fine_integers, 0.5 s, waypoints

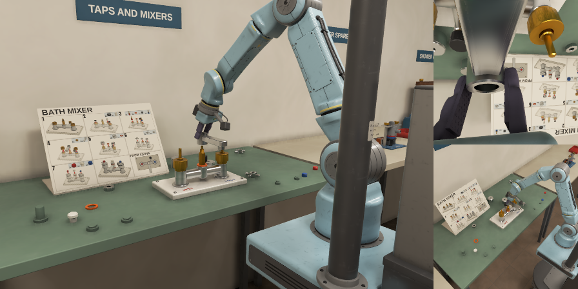R 570 103 186, 36 15 -92, -40 92 0, 37. Base. Camera -388 697 397, 80 -56 -21, -57 -82 1
56974,10338,18579,-5552,26881,1121,3684,0,0,0

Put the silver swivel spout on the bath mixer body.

57059,10417,13720,-5537,26878,1136,144,0,-24,0
